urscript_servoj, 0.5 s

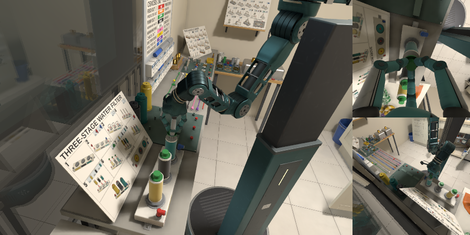R joints -103 24 105 -36 -104 -135, 47 434 186, 1 1 -100, -75 -66 -1, 16, tips 0 -16 150, 14 8 150, -15 8 150. Torso joints 789. Base. Camera -564 664 697, 77 -30 -56, -31 -95 9
servoj([-1.7953, 0.4149, 1.8321, -0.6331, -1.8095, -2.3579])
rq_move(228)
set_thumb([0.000, -0.016, 0.150])
set_index([0.014, 0.008, 0.150])
set_middle([-0.015, 0.008, 0.150])
set_torso([0.789])
set_base([0.000, 0.000, 0.0000])

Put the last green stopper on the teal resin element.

servoj([-1.7941, 0.3870, 1.7930, -0.6240, -1.7551, -2.3180])
rq_move(177)
set_thumb([0.000, 0.023, 0.118])
set_index([-0.031, -0.018, 0.098])
set_middle([0.029, -0.017, 0.100])
